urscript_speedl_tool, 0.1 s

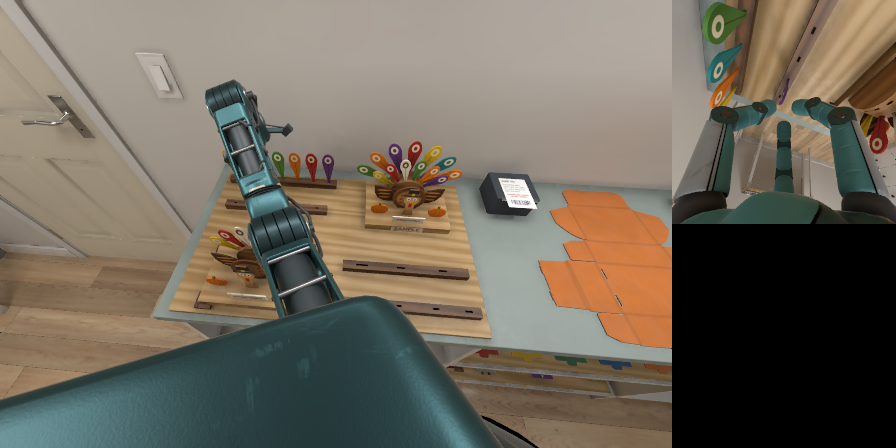R -226 486 540, -22 97 5, -20 1 -98, 22, tips 0 -19 152, 17 10 152, -17 10 152. Base. Head 73 54. Camera 657, 0 80 59, 100 0 0

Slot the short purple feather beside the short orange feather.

speedl(in_tool([-0.085, 0.023, 0.095, 0.23, 0.78, -0.43]), a=5)
rq_move(217)
set_thumb([0.000, 0.000, 0.000])
set_index([0.000, 0.000, 0.000])
set_middle([0.000, 0.000, 0.000])
set_base([0.000, 0.000, 0.00])
set_head([0.00, 0.00])
